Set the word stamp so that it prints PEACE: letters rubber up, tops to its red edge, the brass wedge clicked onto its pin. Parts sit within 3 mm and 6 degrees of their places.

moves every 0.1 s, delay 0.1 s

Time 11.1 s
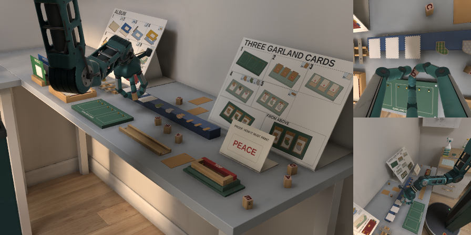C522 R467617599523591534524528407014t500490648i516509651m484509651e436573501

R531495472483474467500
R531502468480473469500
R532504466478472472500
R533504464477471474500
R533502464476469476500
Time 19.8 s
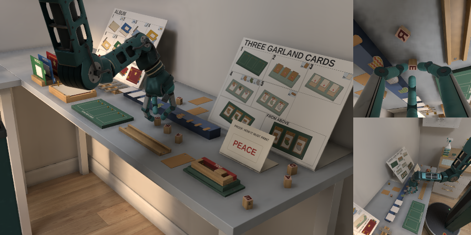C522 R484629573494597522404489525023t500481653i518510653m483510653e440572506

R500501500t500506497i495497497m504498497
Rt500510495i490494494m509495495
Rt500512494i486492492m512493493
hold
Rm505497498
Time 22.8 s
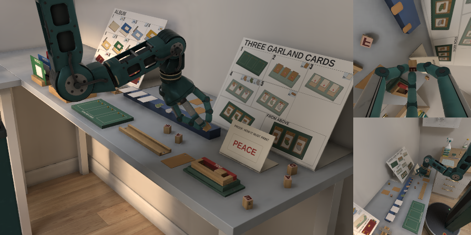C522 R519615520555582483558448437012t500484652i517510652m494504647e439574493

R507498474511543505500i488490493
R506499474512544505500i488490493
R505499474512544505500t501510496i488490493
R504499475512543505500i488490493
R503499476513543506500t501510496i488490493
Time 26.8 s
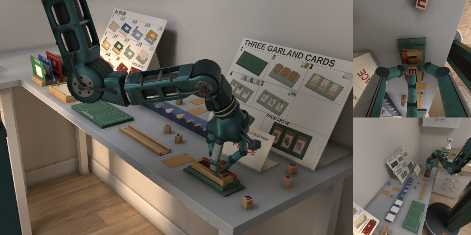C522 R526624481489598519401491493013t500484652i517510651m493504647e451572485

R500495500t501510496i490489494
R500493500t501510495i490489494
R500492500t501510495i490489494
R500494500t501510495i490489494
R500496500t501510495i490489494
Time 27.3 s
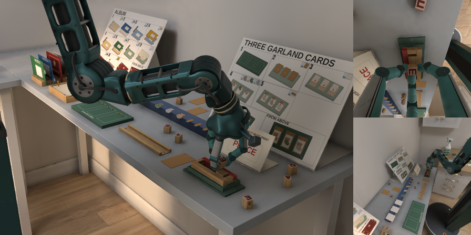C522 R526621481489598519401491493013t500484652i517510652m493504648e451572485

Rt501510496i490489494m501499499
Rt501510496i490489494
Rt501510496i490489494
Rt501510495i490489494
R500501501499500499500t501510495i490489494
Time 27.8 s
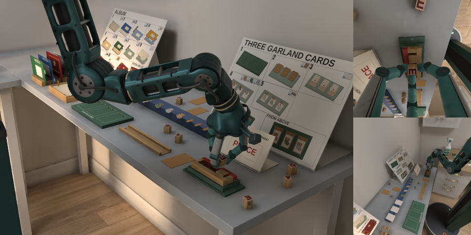C522 R526620481489598519401491493013t500484652i517510652m493504647e451572485

R497503504495499496500t501510495i490489494
R495504507490498492500t501510495i490489494
R495504508490498492500t501510495i490489494
R496505506493499495500t501510495i490489494
R498505502497499497500t501510495i490489494
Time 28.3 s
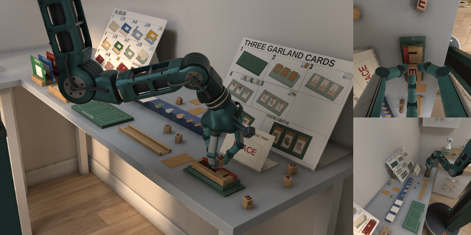C522 R524622484499600505400500491013t500484652i517510652m493504647e443573488

R500504500t501510495i490489494
R501504499t501510495i490489494
R501504499t501510495i490489494
R501503499t501510495i490489494
R501501498t501510495i490489494
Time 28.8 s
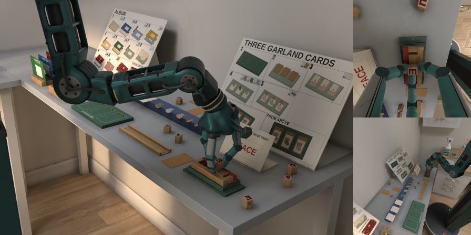C522 R525624484500600505400501490013t500484652i517510652m493504647e442573488

R503502496t501510495i490489494
R505502494t501510495i490489494
R504502495t501510496i491489495
R502502497t501510496i491489495
Rt501510496i491489495
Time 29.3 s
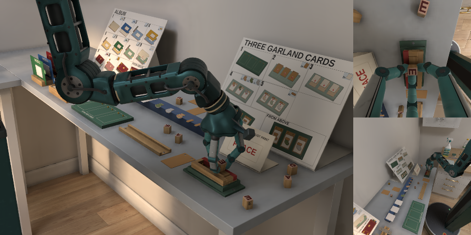C522 R526624482500600505400501490012t500484652i517510651m493504647e444573488

Rt501510495i491489494
R500502499t501510495i491489494
Rt501510495i491489494
R500500499t501510496i491489495
R500492499t501510496i491489495
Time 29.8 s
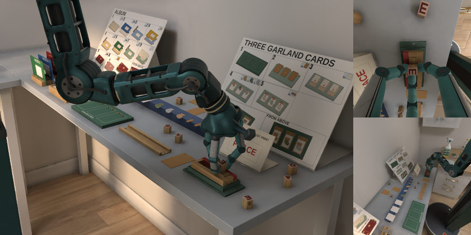C522 R526624481500600505400501490013t500484652i517510651m493504647e444573488

R503482499t501510496i491489495m501499499
R513474495499500500500t501511495i489488494
R526473490497500499500t501510495i489488494
R540485484492500495500t501510495i489488494
R547501481488500492500t501510495i490489494
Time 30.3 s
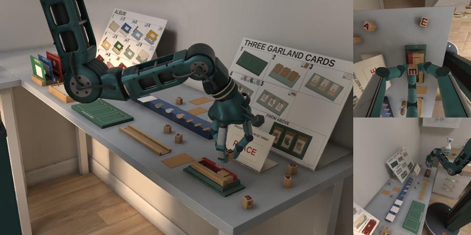C522 R534613478502600501400503490012t500484652i517510652m493504647e454571486

R539518484488500490500t501509495i490489494
R526530489491500491500t501510496i490488494
R512532495494500494500t501510495i490488493
R504528498t501510495i489488493
R500521500t501510495i490488493
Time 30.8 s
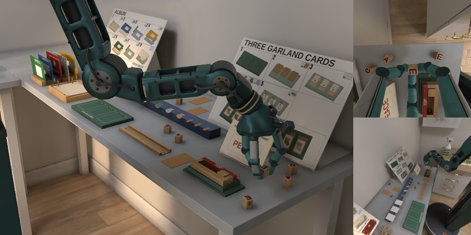C522 R550625471515598485401513489012t500484652i517510652m493504647e459569486

R500514500t501509495i491489494
R500511500500500499500t501509495i491489494
R500510500t501510495i490488494
R499509500t501510496i490488494
R500506501t501510496i490488494
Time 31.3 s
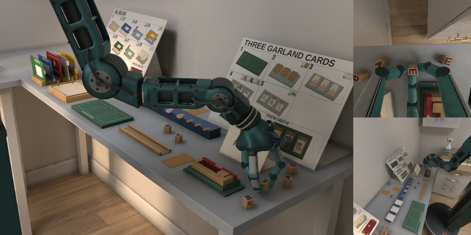C522 R550633471516598484402514489012t500484652i517510652m493504647e459569486

R500504500t501510496i490488494
R500503500t501510495i491488494
Rt501510495i491488494
Rt501510496i491489495
Rt501510496i491489495
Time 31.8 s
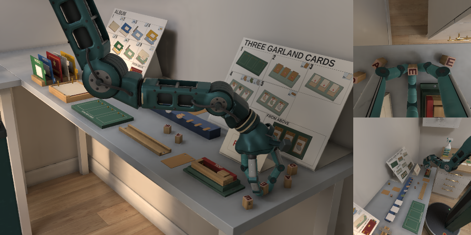C522 R550634471516597484402515489012t500484652i517510652m493504647e459569486

Rt501510496i491489495
Rt501507497i493492497
R500501500t500502499i498497499m501500500
R500500500t500499500i501500500m499500500
R500500500t500499500m499501500
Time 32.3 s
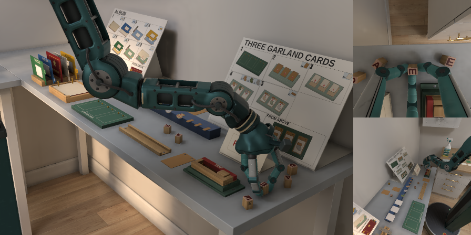C522 R550634471516597484402514489013t500483653i517510652m493504647e459569486

Rt500499499i502501499m498501500
R499499500t500498499i502501500m497502500
R499498500t500493499i505503500m493504501
R500496500t500492500i506504501m489506504
R501494500i505503501m489506505
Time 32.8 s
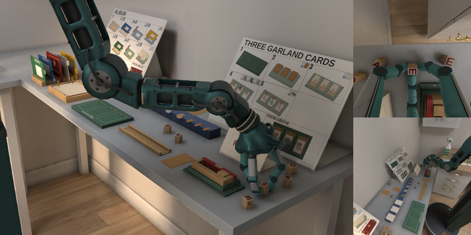C522 R550633471516597484402514489023t500478652i521512652m489506647e459570486

R500491500i501501500m491505504
R500487500m494503502
R499482500i499499500
R497478500501499501500m498501501
R485475502504492504500
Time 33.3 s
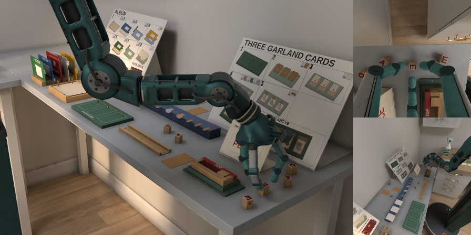C522 R550626471516598485402514489036t500473652i524514652m478513652e458570486

R471476505507483506500
R465485509509475504500
R465494512511472501500
R473499513510475497500
R482501512507480495500
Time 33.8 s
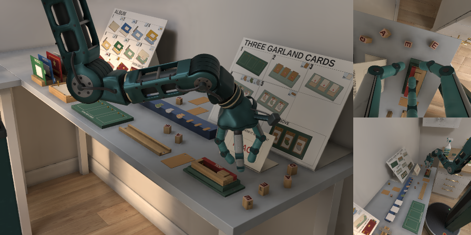C522 R534617476514599505412514455037t500473652i523513652m477513652e448572485

R490504508505487496500
R495506504503493498500
R498505502
hold
hold
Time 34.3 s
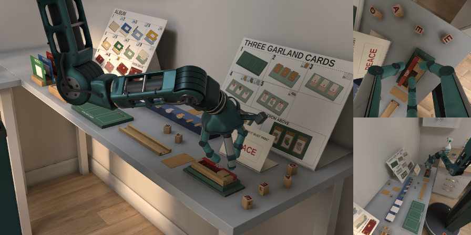C522 R530619479517598513422522441037t500473652i523513652m477513652e445573485

hold
R500506500500499499500
R499512500
R499512500
R500509500
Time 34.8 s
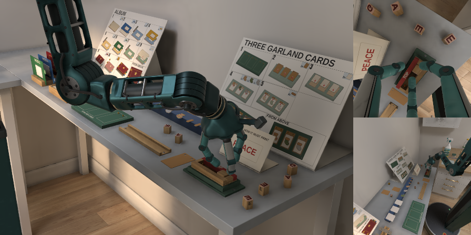C522 R530623479518597514423523441037t500473652i523513652m477513652e445573485

R500505501
R499502502
R497501503
R496500505
R495500506
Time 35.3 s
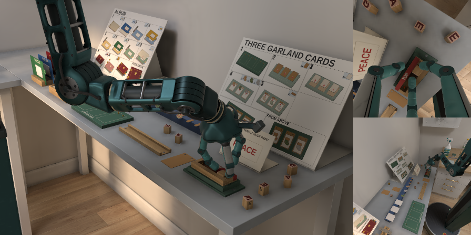C522 R529624481518597514423523441037t500473652i523513652m477513652e443573485

R495500506
R496501506
R496501506
R497502504
R497503503
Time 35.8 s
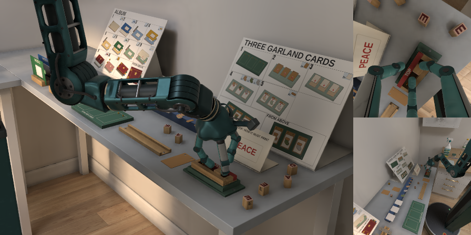C522 R527625484518597513423523440037t500473652i523513652m477513652e440574487

R498504503
R499504502
R500503500
R500502500
hold
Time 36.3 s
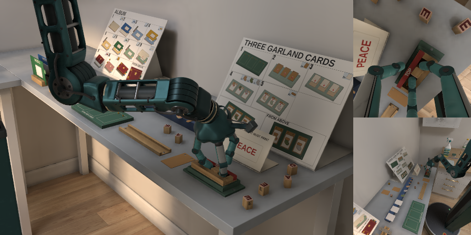C522 R527627484518597514423523441037t500473652i523513652m477513652e440574487

hold
Rt500502500i498499500m502499500
R500501500t500504500i496498500m504498500
Rt500504500
Rt500504500i496498500m504498500
Rt500501500i498499499m502499499
Rt500503498i494497497m506496497
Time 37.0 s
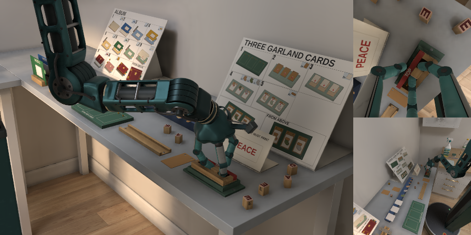C522 R527627484518597514423523441029t500478652i520512653m480511653e440574487

Rt500506497i490494495m510494495
Rt500506497i490494495m510494495
hold
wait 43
R500499500
R500497500
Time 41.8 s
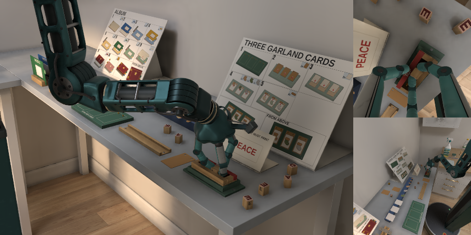C522 R527627484518597514423523441023t500484649i519511651m481511652e440574487

R500495500
R500493500
R500492500
R500491500
R500489500
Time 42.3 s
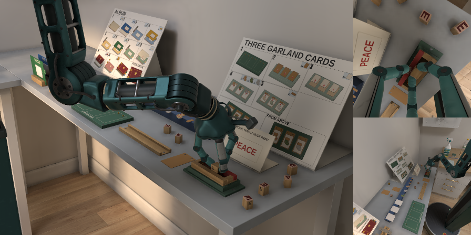C522 R527623484518597514423523441023t500484649i519511651m481511652e440574487

R500489500
hold
R500498500
hold
R500500500
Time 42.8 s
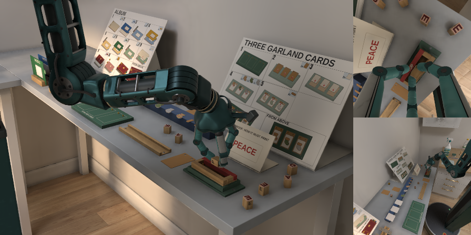C522 R527620484518597514423523440023t500484649i519511651m481511652e440574487

hold
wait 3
R500492505
R499485512500501501500
R497484526499501502500
R496487540498501504500
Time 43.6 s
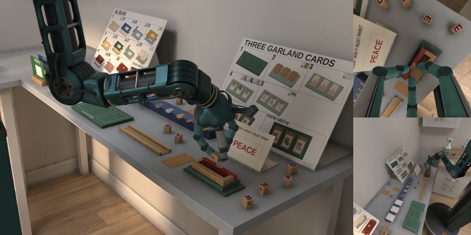C522 R526616488517598513422522441023t500484649i519511651m481511652e439574488

R496491551496502506500
R496496557495503506500
R495502558498503501500
R494507555503503496500
R493516546505502494500
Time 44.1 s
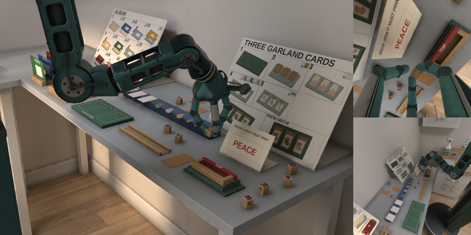C522 R524614517512599507418514444023t500484649i519511651m481511652e438574491

R494522535505501494500
R496526520503501496500
R499525509502501498500
R500519503
R500514500
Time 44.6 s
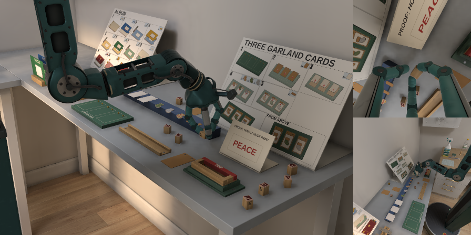C522 R522626531519597512419523447023t500484649i519511651m481511652e435574491

R500511499
R500510499
R500508500
R500506500
R500504500
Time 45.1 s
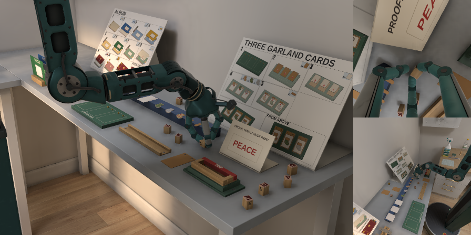C522 R522631531519597512419523447023t500484649i519511651m481511652e435574491

hold
R500501500
hold
hold
hold
hold
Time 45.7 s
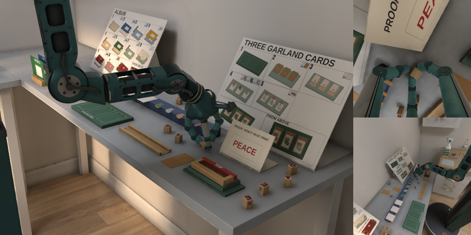C522 R522632531519597512419523447023t500484649i519511651m481511652e435574491

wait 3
Rt500499501i492495497m508495497
R500499500t500494502i498499499m502499499
Rt500488503i504502500m495503500
Rt500488503i506504501m493504501
R500499500i507504501m493504501
R500498500i505503501
R500496500i502501500m498501500
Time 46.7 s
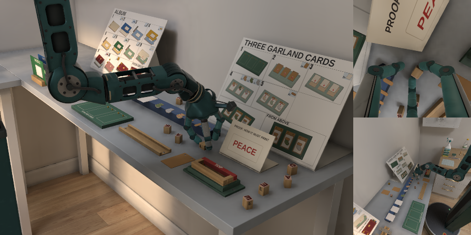C522 R522631531519597512419523447041t500471653i525515652m475515653e435574491

R499493500
R500490500
R500488500499499500500
R499485498497494499500
R497482496493488499500
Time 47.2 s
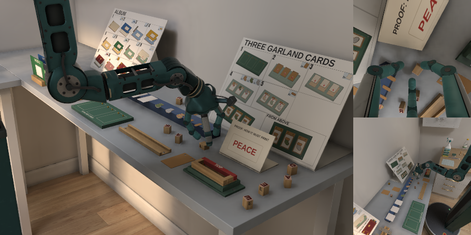C522 R522626531520597511420523445043t500471653i526515652m474515653e435574491

R496480494488478499500
R496481493484469500500
R497489495483462501500
R499497498484458503500
R501504501487456505500
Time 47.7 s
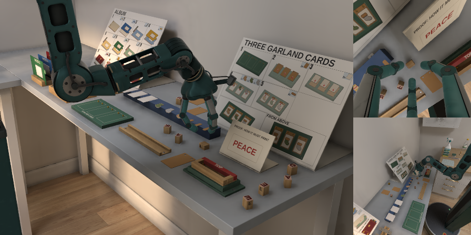C522 R520618527518598495469501405043t500471653i526515652m474515653e442573493

R502509504491456507500
R501511506495459509500
R499510507499464510500
R498508506502471510500
R498506505503478509500
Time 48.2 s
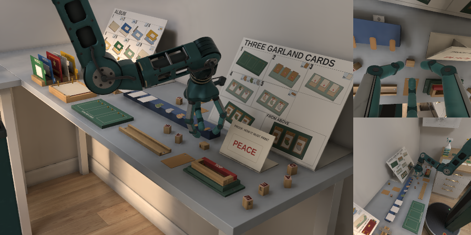C522 R520623530508600496536494407043t500471653i526515652m474515653e459569498

R498503504502485506500
R498501503501491504500
R498501502501496502500
R500500500
hold
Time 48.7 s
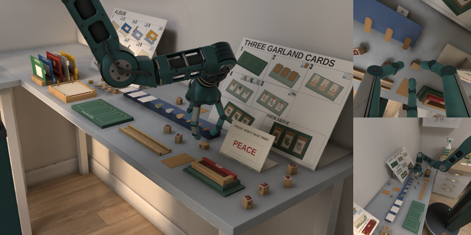C522 R518624532500600500555500416043t500471653i526515652m474515653e464567499

hold
R500505499500499500500t500503500i498499500m503499500
R500510499t500503499i497498499m503498499
R501512499500499500500t500507498i493496498m508496498
R501512500t500501500i499500500m501500500
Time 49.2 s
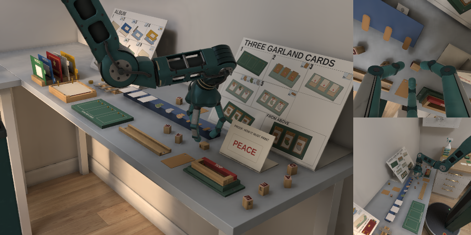C522 R518627531500600500555500417038t500473652i524514652m476514652e465567499

R500511500t500503499i497498499m503498499
R500510500t500497501i502501501m498501501
R500508500
R500505500
hold
